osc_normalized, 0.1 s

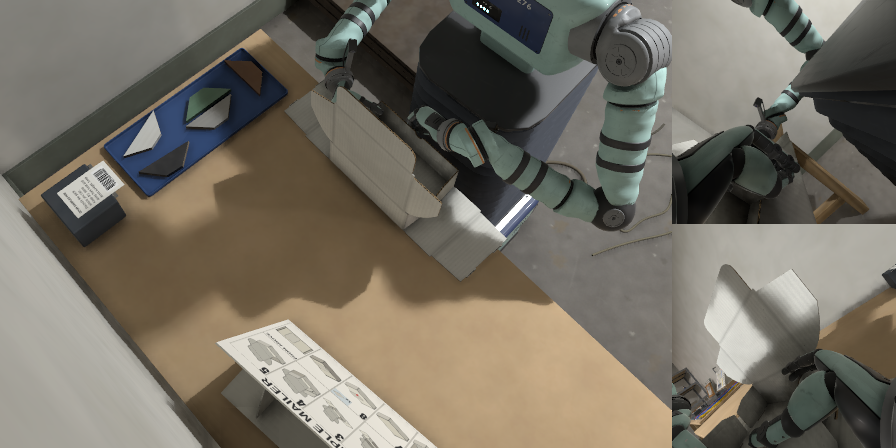R 339 -116 883, -5 100 -3, 100 6 7, 73, tips 13 -3 104, 18 82 106, 3 83 105. L 259 -35 857, -1 -33 -94, 2 94 -33, 0, tips 11 -39 100, 21 -40 105, 3 -40 105. Base. Camera 978 390 2194, -30 -27 -92, -69 73 1

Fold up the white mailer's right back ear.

[-0.003, 0.001, -0.001, 0.005, -0.010, 0.002, -0.82, 0.000, 0.000, 0.000, 0.000, 0.000, 0.000, 0.000, 0.000, 0.000, -0.013, 0.014, 0.001, 0.000, 0.000, 0.000, 0.99, 0.000, 0.000, 0.000, 0.000, 0.000, 0.000, 0.000, 0.000, 0.000, 0.000, 0.000, 0.000]
